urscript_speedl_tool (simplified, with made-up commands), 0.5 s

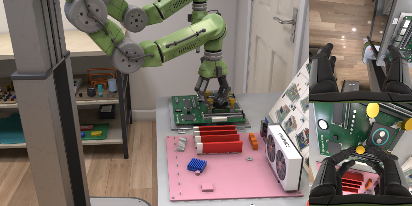R 180 519 1170, 0 100 -2, 95 0 30, 29, tips 18 -23 147, 18 22 147, -18 22 146, -18 -22 147. L 173 420 1534, 0 100 0, 6 0 -100, 126, tips 18 74 147, 18 -74 147, -18 -74 147, -18 74 147. Base. Camera 588, -2 41 91, 100 4 0

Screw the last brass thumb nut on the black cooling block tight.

right: speedl(in_tool([0.018, 0.030, -0.003, -0.02, -0.05, -2.14]), a=5)
right: rq_move(197)
right: set_thumb([0.000, 0.000, 0.000])
right: set_index([0.000, 0.000, 0.000])
right: set_middle([0.000, 0.000, 0.000])
right: set_ring([0.000, 0.000, 0.000])
left: speedl(in_tool([0.000, 0.000, 0.000, 0.00, 0.00, 0.00]), a=5)
left: rq_move(0)
left: set_thumb([0.000, 0.000, 0.000])
left: set_index([0.000, 0.000, 0.000])
left: set_middle([0.000, 0.000, 0.000])
left: set_ring([0.000, 0.000, 0.000])
set_base([0.000, 0.000, 0.000])
